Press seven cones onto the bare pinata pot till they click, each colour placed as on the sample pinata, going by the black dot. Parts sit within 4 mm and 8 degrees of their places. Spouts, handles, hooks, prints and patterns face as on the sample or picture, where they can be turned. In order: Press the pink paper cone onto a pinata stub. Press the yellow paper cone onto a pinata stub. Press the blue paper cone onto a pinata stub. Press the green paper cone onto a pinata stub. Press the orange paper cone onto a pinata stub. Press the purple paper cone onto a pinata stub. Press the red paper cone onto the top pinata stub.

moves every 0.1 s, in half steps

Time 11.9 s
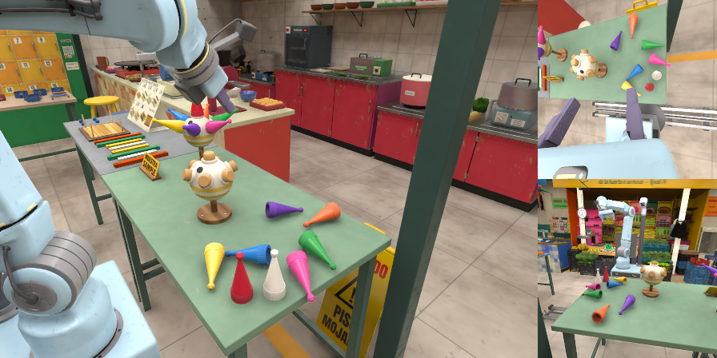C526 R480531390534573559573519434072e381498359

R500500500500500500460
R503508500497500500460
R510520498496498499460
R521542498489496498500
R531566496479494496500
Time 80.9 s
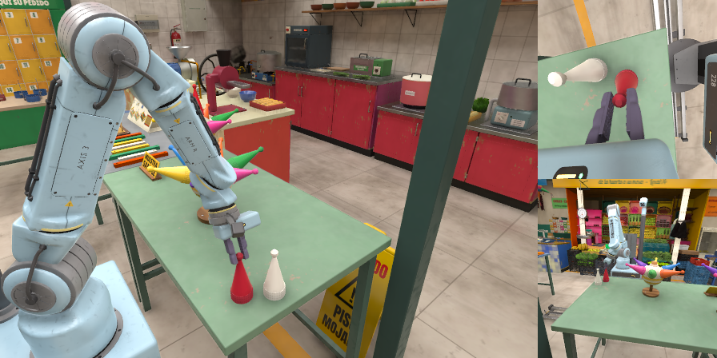C526 R479620392524592470420501439017e441506370

hold
hold
hold
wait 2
R499486507
R496472516503496500500
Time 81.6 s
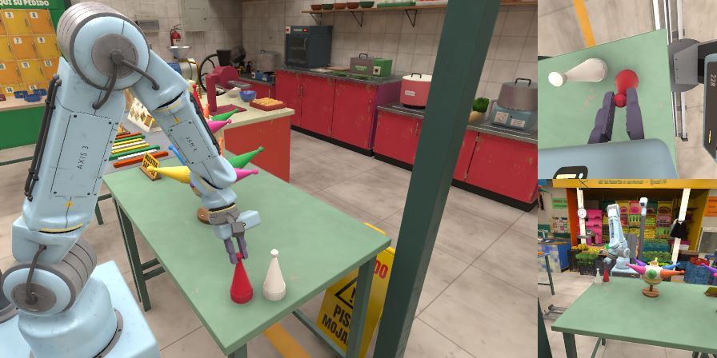C526 R479619393524592470420501439017e440505370

R490456537508486497500
R483444561515476492500
R478430581519460488500
R479416595522446485500
R479408598519438482500
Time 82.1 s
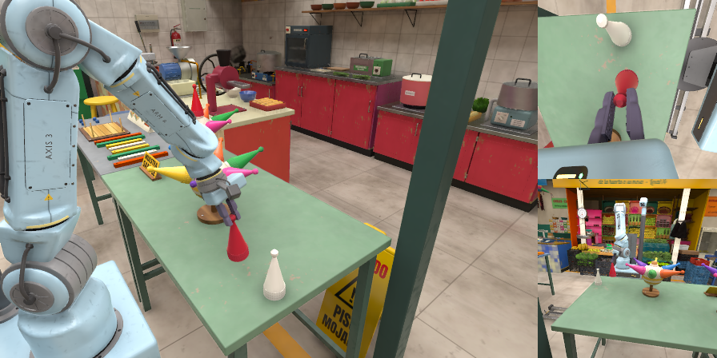C526 R475602411537592492443516420017e419499369

R479406601512432481500
R476408598502430483500
R476414596494432486500
R475418597486434489500
R471420601479434494500
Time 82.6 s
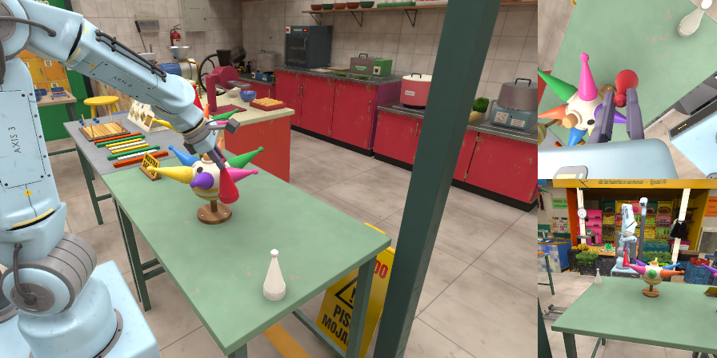C526 R468577438546587519505519402017e401497369

R469428606476436499500
R465434610475438501500
R464444614479446502500
R461454614482456502500
R465468607487470502500
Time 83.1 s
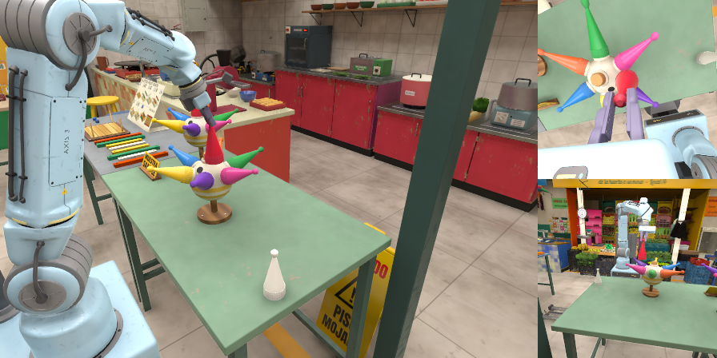C526 R458559468534591522555499417017e423501378

R468482596493484502500
R475496570497494500500e539528561
R484504546500498500500
R492506523
R496508510
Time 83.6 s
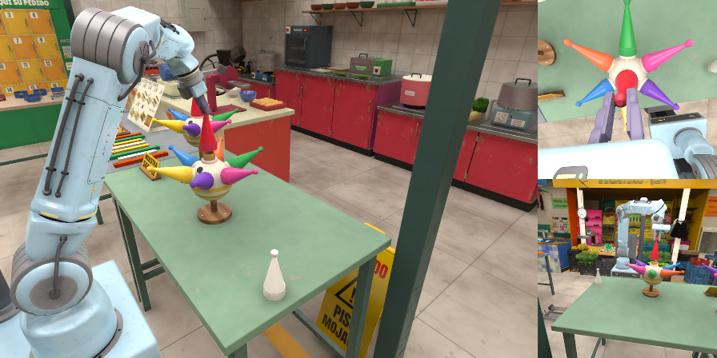C526 R452558485531593521561497421017e433507393

hold
R500502500
hold
hold
hold
R500502500
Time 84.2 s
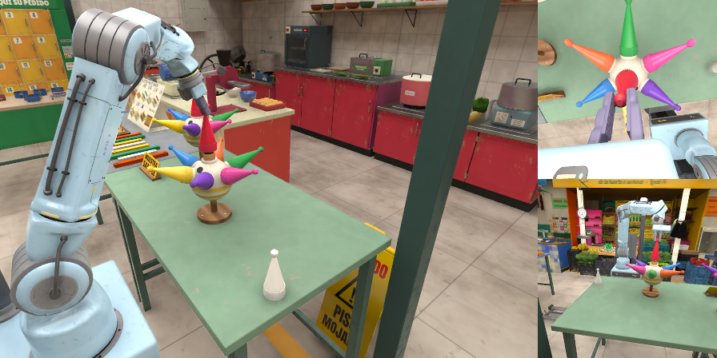C526 R452559486531592521561497421017e433507394

R501506499501500501500
R501510499
R501512499
R500514500
R500516500
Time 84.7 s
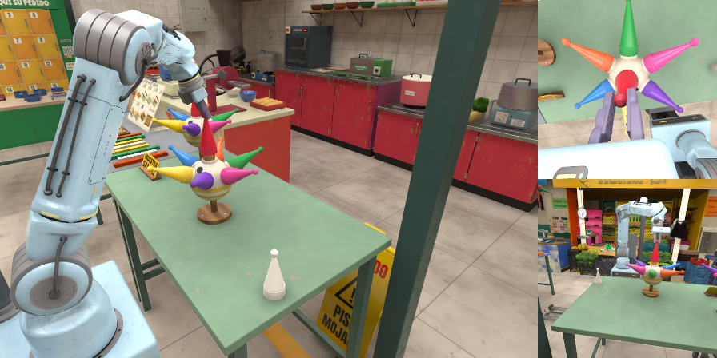C526 R452562486531593522561498421017e433508393

R500518500
R500520500
R500518500
R500516500
R501518501
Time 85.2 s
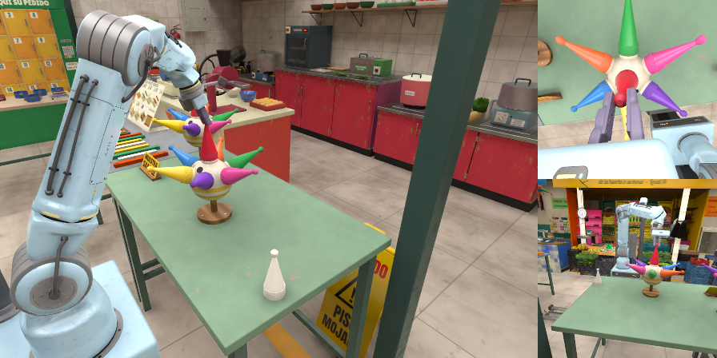C526 R452566486531592522561498421017e434508394

R501518501
R501518501
R503520503
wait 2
R501508501
R500498500
